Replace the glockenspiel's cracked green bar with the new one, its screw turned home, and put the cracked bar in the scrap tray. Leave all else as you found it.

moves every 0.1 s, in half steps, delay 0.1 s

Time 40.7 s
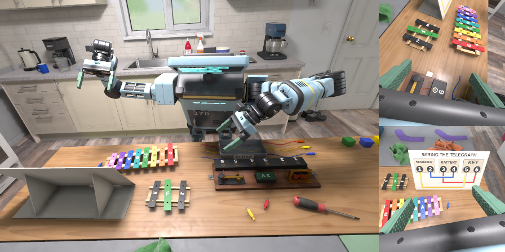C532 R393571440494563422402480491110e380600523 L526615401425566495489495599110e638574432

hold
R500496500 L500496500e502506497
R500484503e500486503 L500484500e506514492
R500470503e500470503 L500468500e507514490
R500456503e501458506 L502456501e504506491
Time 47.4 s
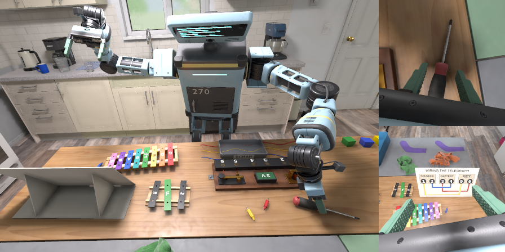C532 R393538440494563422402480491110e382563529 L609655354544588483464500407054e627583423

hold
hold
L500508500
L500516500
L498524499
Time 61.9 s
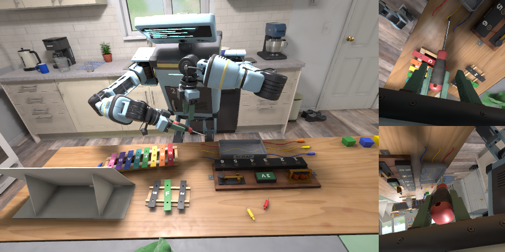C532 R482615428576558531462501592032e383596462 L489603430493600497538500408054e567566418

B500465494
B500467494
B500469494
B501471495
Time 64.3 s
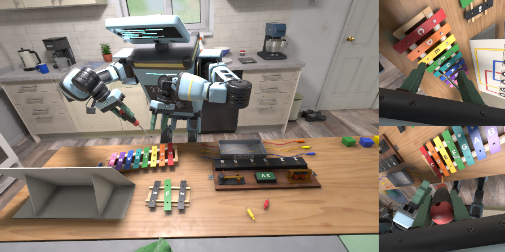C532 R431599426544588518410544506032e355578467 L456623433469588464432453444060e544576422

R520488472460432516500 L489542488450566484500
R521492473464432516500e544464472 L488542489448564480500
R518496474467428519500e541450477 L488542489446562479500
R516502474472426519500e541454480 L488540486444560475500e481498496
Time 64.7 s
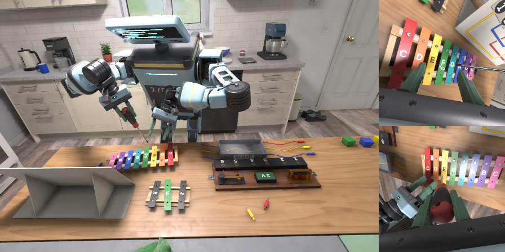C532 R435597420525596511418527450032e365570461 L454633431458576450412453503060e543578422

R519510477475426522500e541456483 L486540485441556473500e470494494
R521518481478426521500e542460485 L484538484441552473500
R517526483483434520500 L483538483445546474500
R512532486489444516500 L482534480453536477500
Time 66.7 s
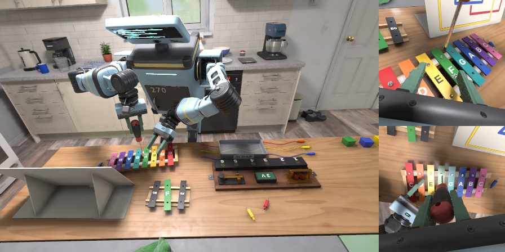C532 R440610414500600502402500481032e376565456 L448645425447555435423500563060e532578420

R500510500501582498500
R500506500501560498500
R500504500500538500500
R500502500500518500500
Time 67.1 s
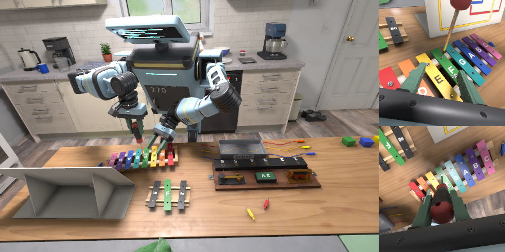C532 R440612414501600502404501527032e376566456 L448645425447555435423500563060e532578420

hold
R500500500
hold
R500502500
R503508500502500501500
R504516498
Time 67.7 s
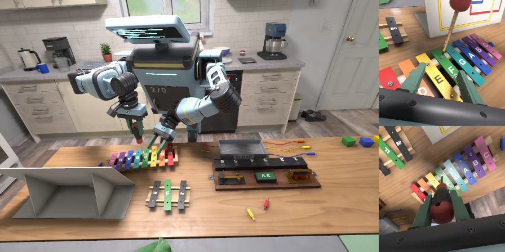C532 R440612414501600502404501529032e376567456 L448645425447554435423500563060e532578420

R503520500
R500518500499496502500
R502516501500472500500
R501516498502442501500
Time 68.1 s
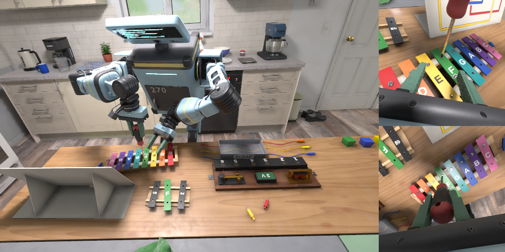C532 R441614414500600502403500526032e377567456 L448645425447554435423500563060e532578420

R503516500502416501500
R502514501500398500500
R500514503500390500500
R500514503500386500500
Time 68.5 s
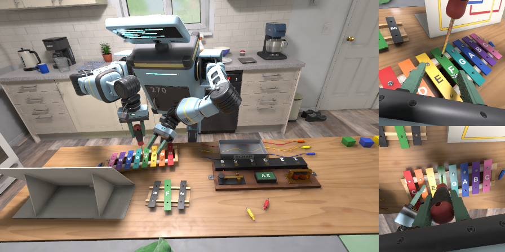C532 R441614414499600502407500463032e378568455 L448645425447554435423500563060e532578420

R500514503500386500500
R499514502500388500500
R499514502500388500500
R499514502500388500500
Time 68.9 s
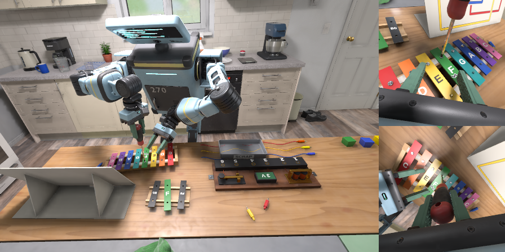C532 R441614415498600501465500406032e378568456 L448645425447554435423500563060e532578420

R499514502499388502500
R497514500500388500500e490500503
R497514500500388500500
R497514500500388500500
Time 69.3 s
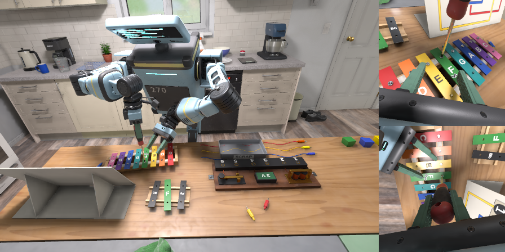C532 R441614415498600499545500411032e376567456 L448645425447554435423500563060e532578420

R497514500500386500500
R496514499500386500500
R496514499500388500500
R497514498500392500500
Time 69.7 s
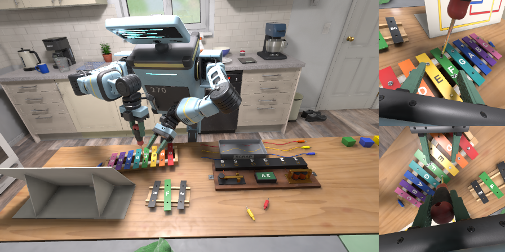C532 R441614415499600498593500464032e375568456 L448645425447554435423500563060e532578420

R497514498500406500500
R498514499500426500500
R498514499500456500500
hold
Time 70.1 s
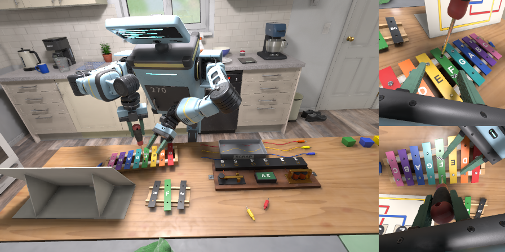C532 R440614415501600497594500534032e374569457 L448645425447554435423500563060e532578420

hold
hold
R501504498500510500500
R501494498500520500500
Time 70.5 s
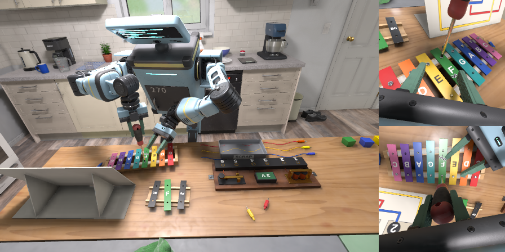C532 R440614415501600498593500536032e374569457 L448645425447554435423500563060e532578420

R500492500500530500500
R502494501498542499500
R502500501498568499500
R502500501500594500500
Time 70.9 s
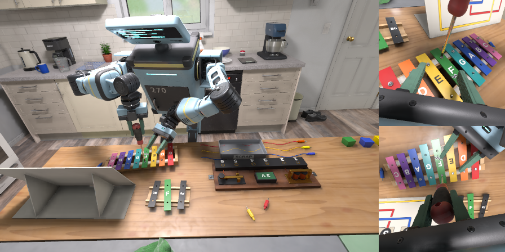C532 R440613415500600497600500509032e374568457 L448645425447554435423500563060e532578420

R503500500501606498500
R503500500501610498500e506490499
R503500500501610498500
R503498500500610500500
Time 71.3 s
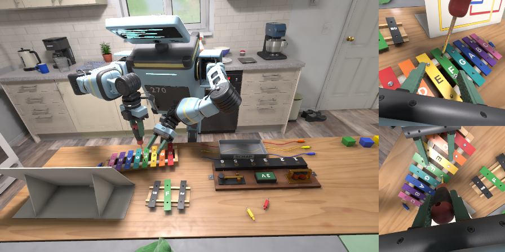C532 R441613415498600498569500428032e376567456 L448645425447554435423500563060e532578420

R501502498500610500500
R502500497500610500500
R501500498500610500500
R500500497498610499500
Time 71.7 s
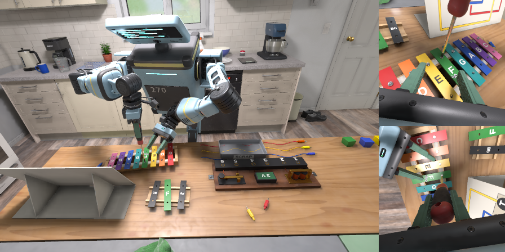C532 R441613415497600500495500400032e377566456 L448645425447554435423500563060e532578420

R500500497498610499500
R500500497500610500500
R500500497500608500500
R500500497500608500500
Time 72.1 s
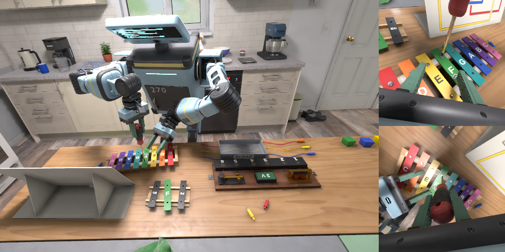C532 R441613414498600501423499436032e378566456 L448645425447554435423500563060e532578420

R497500498501610498500
R496500499501610498500
R497500500500610500500e493490503
R498500499500610500500
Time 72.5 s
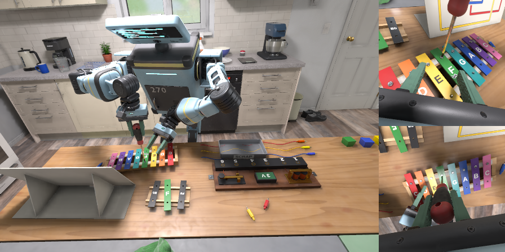C532 R441613414500600503400500502032e377566456 L448645425447554435423500563060e532578420

R498500499500610500500
R497498500500610500500
R498500503500610500500
R499500502500604500500
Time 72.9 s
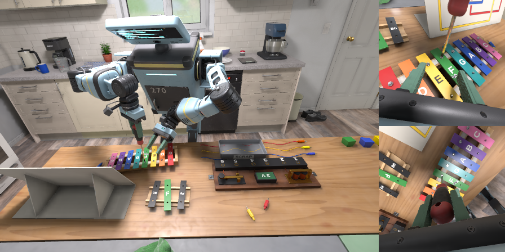C532 R440613414501600502433500575032e376564456 L448645425447554435423500563060e532578420

R499500502500580500500
R499500502500554500500
R499508502500528500500
R498514499500506500500
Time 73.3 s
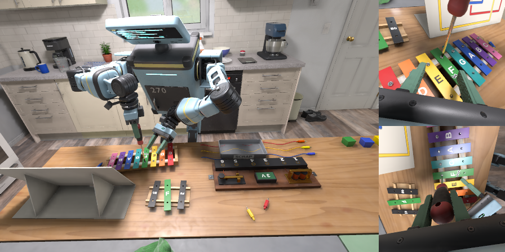C532 R440614414502600501481500598032e374564457 L448645425447554435423500563060e532578420

R500510497500480500500
R501508498500456500500
R501508498500426500500
R501508498500402500500
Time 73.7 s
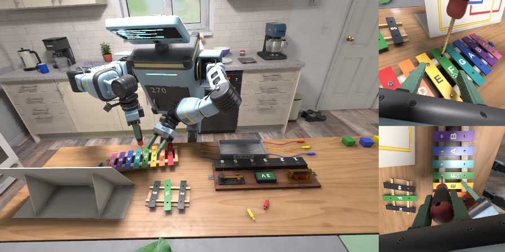C532 R440614414502600501461500592032e375565457 L448645425447554435423500563060e532578420

R503508500500390500500
R503508500500388500500
R503508500500388500500
R503508500500386500500
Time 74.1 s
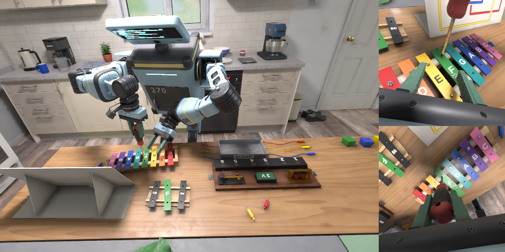C532 R440614414501600502404500527032e376566456 L448645425447554435423500563060e532578420

R504508501499386502500
R503508502499388502500
R502508501502388501500e503500500
R500508500502386501500
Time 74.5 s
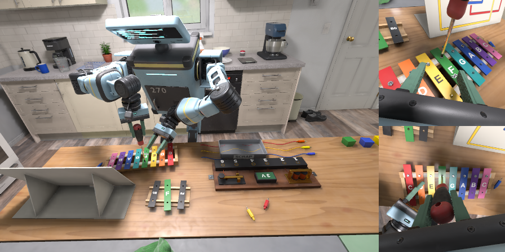C532 R441614414498600502415500447032e377566456 L448645425447554435423500563060e532578420

R500508503500386500500
R500508503500386500500
R499508502500388500500
R499508502500388500500
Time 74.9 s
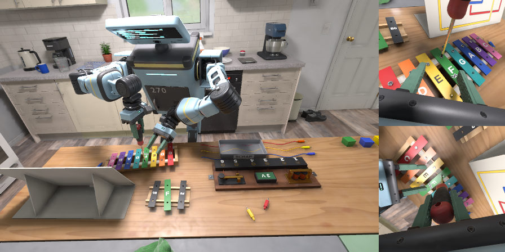C532 R441614415498600500482500402032e377567456 L448645425447554435423500563060e532578420

R498508503500386500500
R499508502499386502500
R497508500499388502500
R497508500502388501500
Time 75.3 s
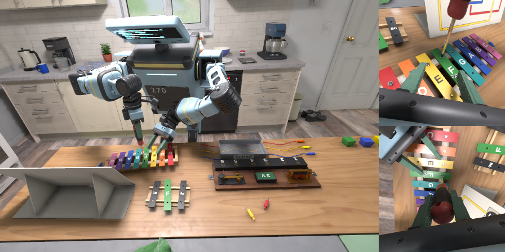C532 R441614415498600498560500420032e376568456 L448645425447554435423500563060e532578420

R496508499500386500500e493500503
R496508499500386500500
R496508499499388502500
R498508499499392502500
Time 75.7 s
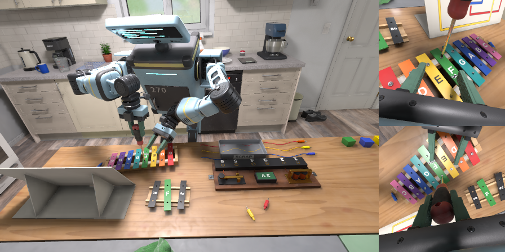C532 R440614415500600498600500490032e374567457 L448645425447554435423500563060e532578420

R498508499499412502500
R498508499500440500500
R498498499500478500500
R501488498500506500500
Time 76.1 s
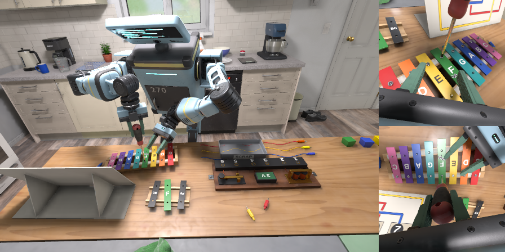C532 R440614415501600498594500534032e374568457 L448645425447554435423500563060e532578420

R501486498500510500500
hold
hold
hold
R500500500500518500500
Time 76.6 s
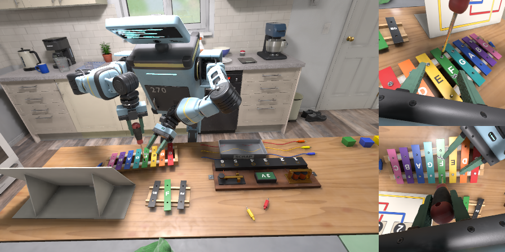C532 R440612415501600498596500529032e374567457 L448645425447554435423500563060e532578420

R502500501500540500500
R502500501500568500500
R502500501500594500500
R502500501500606500500
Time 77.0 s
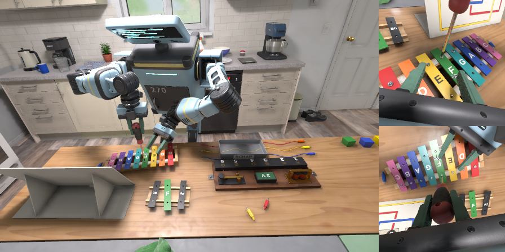C532 R440612415500600498600500500032e374567457 L448645425447554435423500563060e532578420

R503500500500610500500
R503500500500610500500
R503502500500610500500e506490499
R503502500500610500500
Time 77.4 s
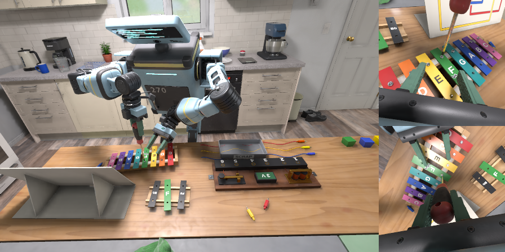C532 R441612415498600498562500421032e376565456 L448645425447554435423500563060e532578420

R502500497498610499500
R502500497498608499500 L500500500
R500500497500608500500
R500500497500610500500
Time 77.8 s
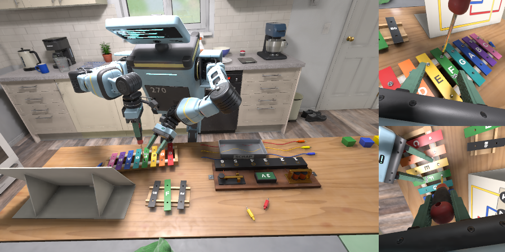C532 R441613415497600500485500401032e378565456 L448645425447554435423500563060e532578420

R500500497498610499500
R500500497498610499500
R497500498500610500500
R497502498500610500500
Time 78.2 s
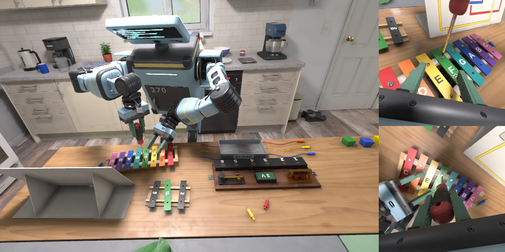C532 R441613414498600502417499444032e378564456 L448645425447554435423500563060e532578420

R497502498500610500500
R497500500500610500500
R497498500500610500500e492490504
R497500500500610500500
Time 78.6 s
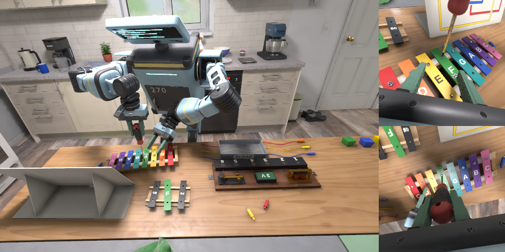C532 R440613414499600503401499512032e377564456 L448645425447554435423500563060e532578420

R497500500500610497500
R499500502500608497500
R496500502500604500500
R499500502502582501500
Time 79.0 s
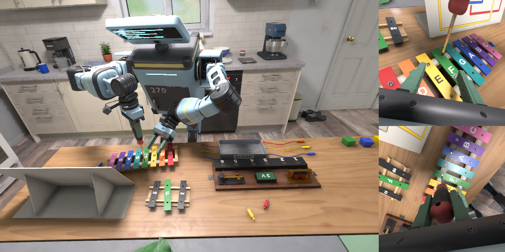C532 R440613414502600501441500581032e375563457 L448645425447554435423500563060e532578420

R499500502500554500500
R500508500500526500500
R500514500500504500500
R500510500500480500500
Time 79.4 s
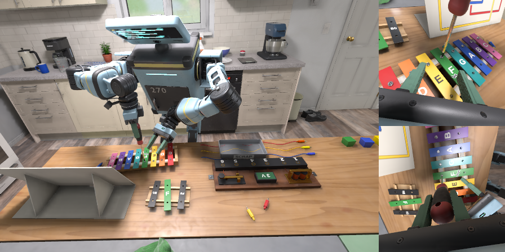C532 R440614414502600500481500598032e374562457 L448645425447554435423500563060e532578420

R500508500500458500500
R501508498502428501500
R502506497502402501500
R503506500502390501500
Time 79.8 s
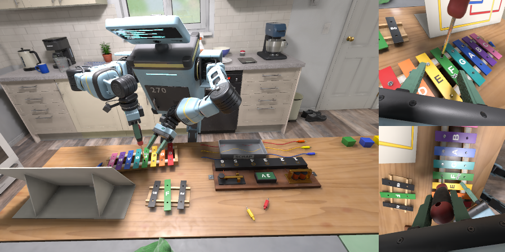C532 R440614414502600501453500588032e375563457 L448645425447554435423500563060e532578420

R503506500500388500500
R502506501500386500500e507502497
R502506501502386501500
R502506501502386501500
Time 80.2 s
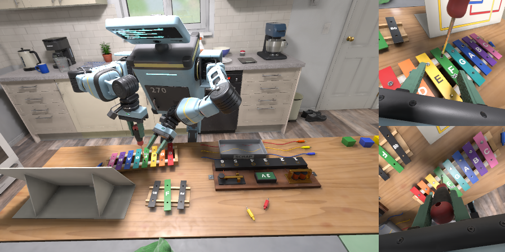C532 R440614414500600502401500516032e377564456 L448645425447554435423500563060e532578420

R502506501502388501500
R500506503502388501500
R500506503499388502500
R500506503499386502500
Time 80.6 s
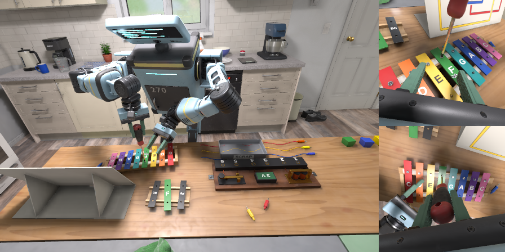C532 R441614414499600502415500447032e378565456 L448645425447554435423500563060e532578420

R500506503502386501500
R499506502502388501500
R498506503500388503500
R498506503499388502500
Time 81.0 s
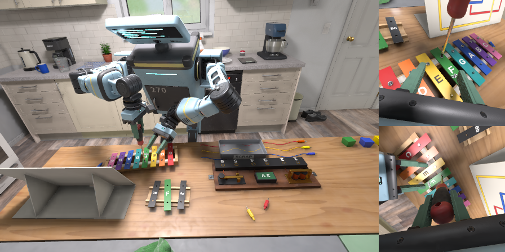C532 R441614415497600500492500400032e377566456 L448645425447554435423500563060e532578420

R496506502500388500500
R496506502502386501500e490502503
R496508502500386503500
R497508500500388503500
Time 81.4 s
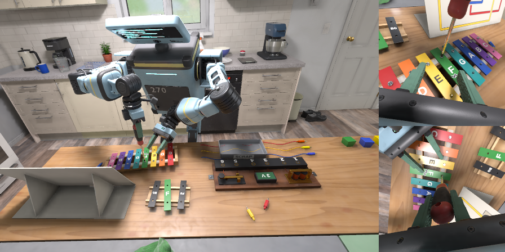C532 R441614415498600498561499420032e376566456 L448645425447554435423500563060e532578420

R496508499502388501500
R496508499500388500500
R496508499500390500500
R498508499499412502500
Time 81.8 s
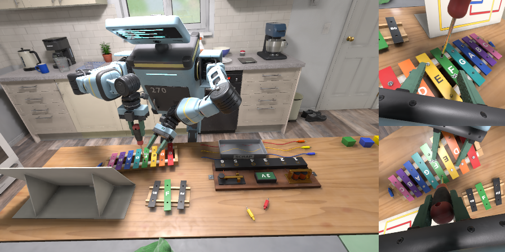C532 R440614415500600497600500490032e374567457 L448645425447554435423500563060e532578420

R498506499499442502500
R498496499500478500500
R498486499500506500500
R500484500500510500500
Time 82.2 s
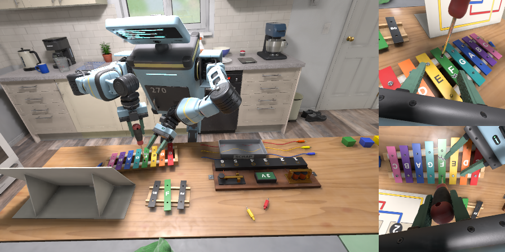C532 R440614415501600498594500533032e374568457 L448646425447555435423500563060e532578420

hold
hold
hold
R500500500500518500500
